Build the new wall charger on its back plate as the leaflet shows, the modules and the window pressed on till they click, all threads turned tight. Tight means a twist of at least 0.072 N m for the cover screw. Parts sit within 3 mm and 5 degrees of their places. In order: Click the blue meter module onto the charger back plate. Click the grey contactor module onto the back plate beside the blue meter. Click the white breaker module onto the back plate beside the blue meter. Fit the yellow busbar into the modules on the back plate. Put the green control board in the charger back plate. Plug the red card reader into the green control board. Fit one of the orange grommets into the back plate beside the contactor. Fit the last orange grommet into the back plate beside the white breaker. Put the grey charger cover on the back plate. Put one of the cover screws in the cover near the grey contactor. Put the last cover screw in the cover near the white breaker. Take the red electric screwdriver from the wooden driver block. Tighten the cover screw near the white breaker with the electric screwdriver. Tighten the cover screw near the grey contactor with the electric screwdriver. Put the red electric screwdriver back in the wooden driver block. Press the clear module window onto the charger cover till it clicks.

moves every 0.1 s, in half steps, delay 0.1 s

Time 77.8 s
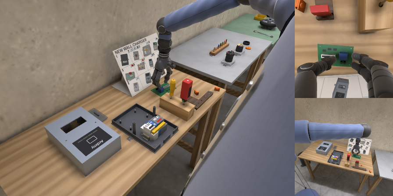C537 R523681528500600500427500432044t500466676i515532678m485533678e593536467

R498534501
R502532499
R500522497e479516499
R502512496
R500502497
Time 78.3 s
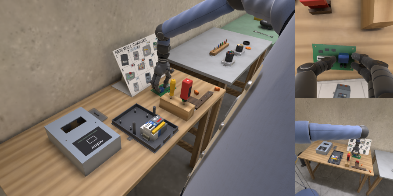C537 R522690529500600500426500432044t500466676i515532678m485533678e589539467

hold
hold
Rt500504500i500495500m500495500
Rt500512500i500489500m500488500
Ri500489500
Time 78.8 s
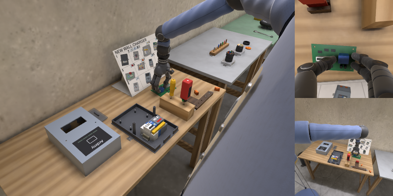C537 R522690529500600500426500432041t500467676i515530678m485531678e589539467

Rt500500499i500500499m500500499
Rt500499498i500501498m500502498
R500494497t500500498i500500498m500501498
R499492496t500509499i500492499m500492499
R499486496t500509499i500491499
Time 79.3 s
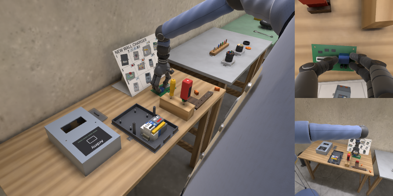C537 R522690529500600500426500432029t500473675i515525677m485525677e590539467

R497480492t500509499m500492499
R483468485t500509497i500492498
R469460474500498500500t500510497i500492498m500493498
R451452460500496500500t500511496
R437450445500496500500t500512496i500491498m500492498
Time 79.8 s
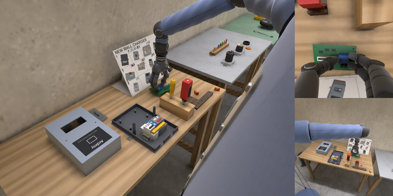C537 R516682524499600500427500432027t500474676i515523678m485523678e591536467

R427456430502496499500e470482504
R426466419499496498500e466488502
R431478409499494498500e464496503
R435490404500494500500e464500503
R437496397500494500500e467506500
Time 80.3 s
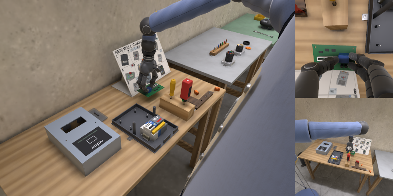C537 R498675503500600501430501428026t500474676i515523678m485523678e585531468

R443496395e467508500
R447496391498496501500e466508502
R452496390498494501500e463508501
R458496385498494501500e467510500
R465496385500494500500e469508499
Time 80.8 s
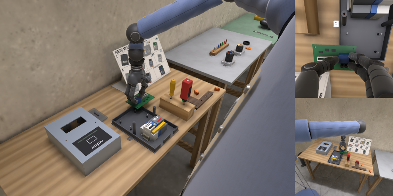C537 R484675475500600500433500425026t500474676i515523678m485523678e577532468

R473500389e466512499
R479504399497496500500e473512498
R487510421497496500500e476516499
R493510442e483516498
R498510466e492514499
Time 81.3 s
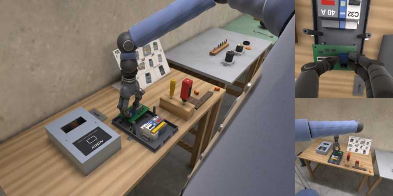C537 R479678452501600500436501423026t500474676i515523678m485523678e570535468

R499506486e494506499
hold
hold
R500496497
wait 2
R500500497
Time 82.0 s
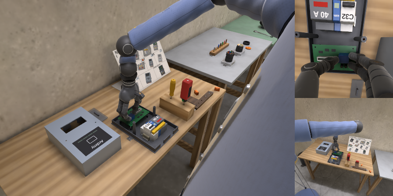C537 R479679451500600500436500423026t500474676i515523678m485523678e569535468

R499504498502502499500
R499508498504504499500
R497510500504504499500
R499510498
R500508497502502499500
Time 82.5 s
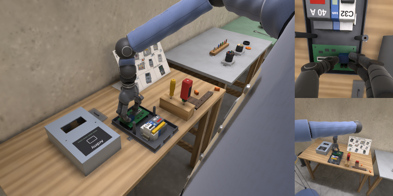C537 R478682451501600502434502425026t500474676i515523678m485523678e567537468

R500506497
R500506497
R500506497
R502506496
R500504497
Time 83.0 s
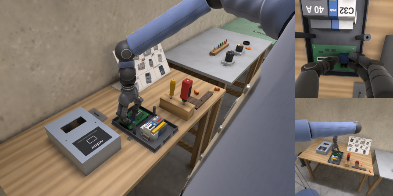C537 R479684451501600502434502425026t500474676i515523678m485523678e566538467

R500502497
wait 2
Rt500506498i500495499m500496499
Rt500501500i500499500m500499500
Rt500498500i500502500m500502500
Rt500497500i500503500m500503500
Rt500496500i500504500m500504500
Rt500495500i500506500m500506500
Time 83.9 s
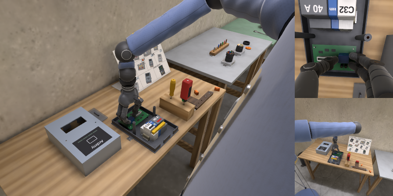C537 R479685451501600502434502425031t500471676i515525678m485525678e566539467

Rt500497500
hold
Rm500502500
hold
R500494497
R500490497
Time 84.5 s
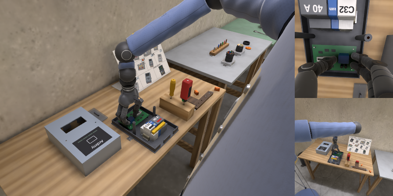C537 R479685451501600502434502425040t500468676i515531678m485531678e566539467

R500478497
R500460497
R500444497
R500432497e515464503
R500434497
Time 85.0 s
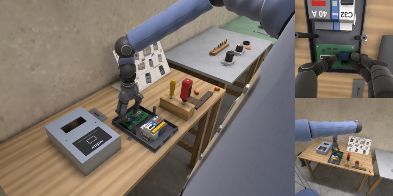C537 R479676451501600502434502425041t500468676i515531678m485531678e570533468

R498448497
R500468497
hold
hold
hold
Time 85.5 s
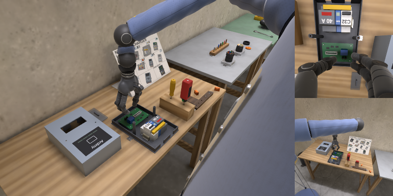C537 R479667451501600502434502425041t500468676i515531678m485531678e571530468

R500488497t500502500i500497500m500498500
R500476497t500510497i500492498m500492498
R500464497t500504499i500496499m500497499
R500458497t500512497i500490498m500491498
R499460496t500496502i500503501m500502501
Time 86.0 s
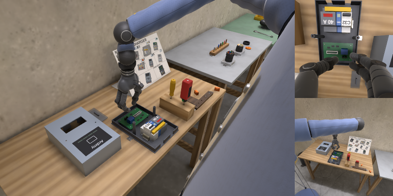C537 R479663451501600502434502425029t500474675i515525677m485526677e573527468

R499468496e503482500
R498480497
R499490498
hold
hold
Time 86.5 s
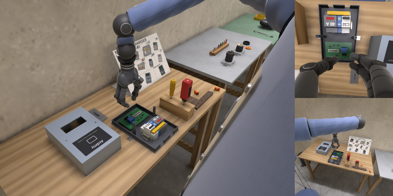C537 R479657451501600502434502425035t500471677i515528678m485528678e573524468

B499500500
B490500500
B475501500
B462501501
B455501501
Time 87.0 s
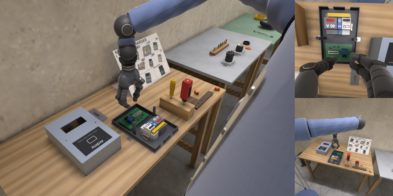C537 R483658448502600502434502425035t500470677i515528678m485528678e580524462

B458501500
B469501499
hold
hold
hold
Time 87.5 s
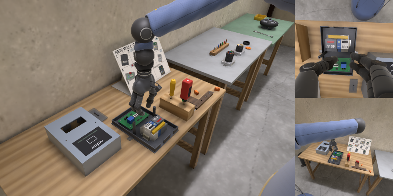C537 R496656436501600502434502425035t500470677i515528678m485528678e588525454

hold
hold
R510486487
hold
hold
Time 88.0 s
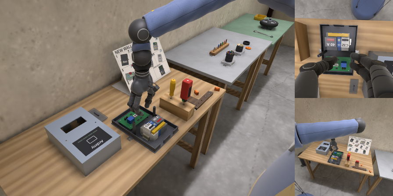C537 R495657437501600502434502425035t500470677i515528678m485528678e590524454

hold
hold
R500496500
R502490506500504500500
R499484518500508500500
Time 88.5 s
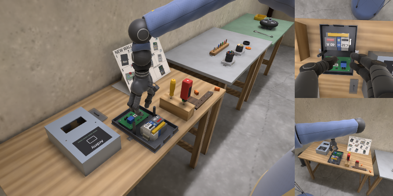C537 R495657438502600502434502425035t500470677i515528678m485528678e589524454

R497474541500514500500
R494466563501522502500
R496454585500530503500
R503448597498536501500e520482500
R513448604498540501500e523482500
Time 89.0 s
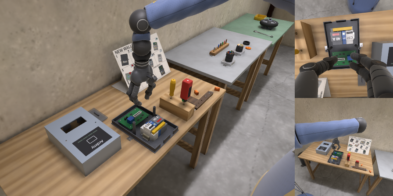C537 R494649454501600501421501439035t500470677i515528678m485528678e594521454

R523456604501542502500e527492499
R536466604501544502500e533498500
R546478601501544502500e533506500
R555486599501544502500e537506499
R567502595501546502500e539512497
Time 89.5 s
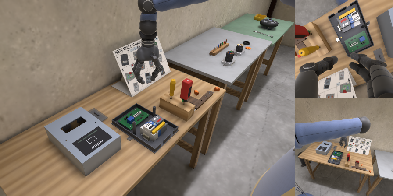C537 R502641482499600500403499474035t500470677i515528678m485528678e603520454

R572508588501546502500
R579516581501546502500
R583536567501546502500
R587548559502546503500e546528497
R590556549504544502500
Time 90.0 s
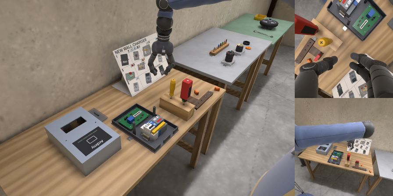C537 R522647504498600500401498516035t500470677i515528678m485528678e616525453

R592558539504542502500
R601562528501542502500
R600554520502540503500
R597554513504536502500
R586550506503530500500
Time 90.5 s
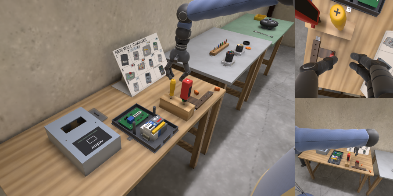C537 R548663513496600502414496552035t500470677i515528678m485528678e631532449

R564544500501522502500
R546538500501514502500
R523524497
R508514497500502500500
hold
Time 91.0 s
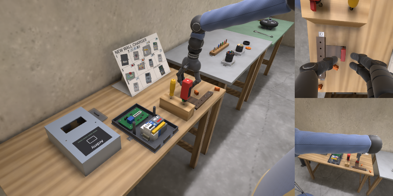C537 R560674514496600503423495563035t500470677i515528678m485528678e637536447

hold
hold
hold
hold
R502496496
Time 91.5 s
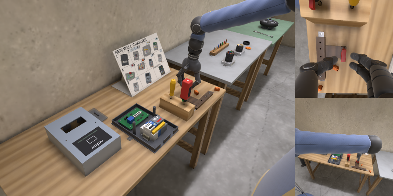C537 R560674514496600503423495563035t500470677i515528678m485528678e637536447

hold
hold
R500496497
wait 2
R500500497
R500508500e482500504
R500518500
R500526503
R501532502502502499500
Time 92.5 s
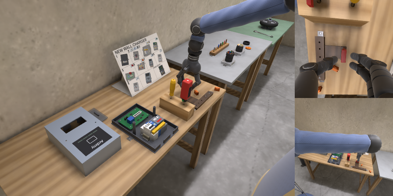C537 R560677515496600503423495563035t500470677i515528678m485528678e634536448

R501532502
R502526499
R502518499501500502500
R500512497
R500506497
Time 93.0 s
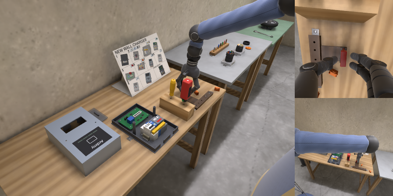C537 R561685515496600503423495564035t500470677i515528678m485528678e632540448

hold
hold
hold
Rt500509500i500492500m500492500
Rt500512500i500488500m500489500
Rt500513500i500488500m500489500
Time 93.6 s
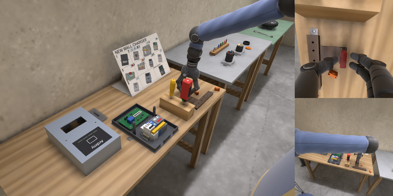C537 R561686515496600504423495564023t500477677i515523678m485523678e632540448

Rt500504499i500497499m500498500
Rt500513494i500490496m500491496
Rt500525487i500481492m500481492
Rt500532483i500475489m500475489
hold
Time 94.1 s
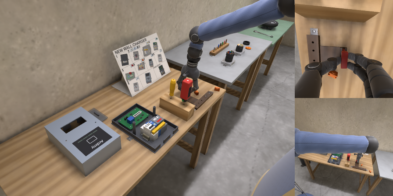C537 R561686515496600504423495564012t500483675i515517677m485517677e632540448

R500494497
R500492497i500475489
R500488497
R500484497
R498478497
R496474498
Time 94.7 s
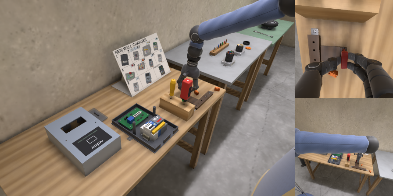C537 R561684516496600504423495564012t500483675i515517677m485517677e633539448

R484470502
R467466506
R440460511
R421456516e424490519
R405452511e414488520
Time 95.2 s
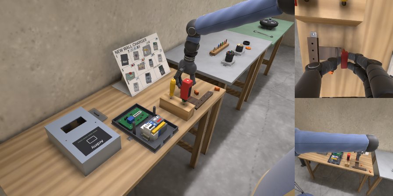C537 R554677517496600504423494564012t500483675i515517677m485517677e629538449

R395452506
R393460490
R389468478
R393482462
R394490449e421510506
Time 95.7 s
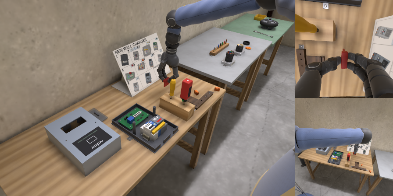C537 R524667517496600504423495564011t500483675i515517677m485517677e606535453

R401496436e431508503
R405496425e436504502
R418496415
R423496405
R435498398
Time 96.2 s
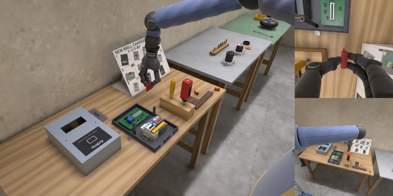C537 R499667499496600504423495564011t500483675i515517677m485517677e593536454

R447502394e473508498
R460508394
R472518397
R485524413
R494530431
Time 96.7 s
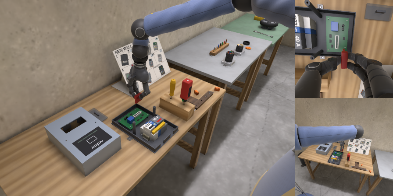C537 R488670472496600504423494564011t500483675i515517677m485517677e589539454

R498526456
R500518477
R501508492
hold
hold
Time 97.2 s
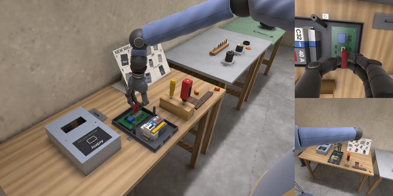C537 R487676465496600504423495564011t500483675i515517677m485517677e588542453

hold
hold
R502498499496498501500
R503502500490498503500e500502500
R504504502485500507500
R502506503482500506500
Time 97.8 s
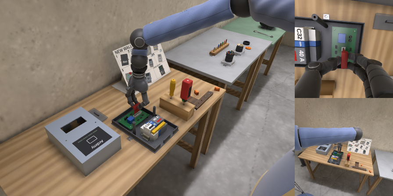C537 R488676465495600499423497563011t500483675i515517677m485517677e590542453

R505508503484500505500
R501506502488500504500
R502506499492500503500
R499504496t500529484m500475489
R499500498
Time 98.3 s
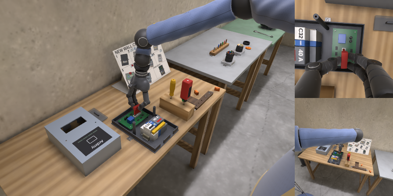C537 R488679466491599487423501564011t500483675i515517677m485517677e591544453

R497498500503500500500
R499500498505500503500
R502500496505502506500
R506500495506502508500
R509498495509502508500
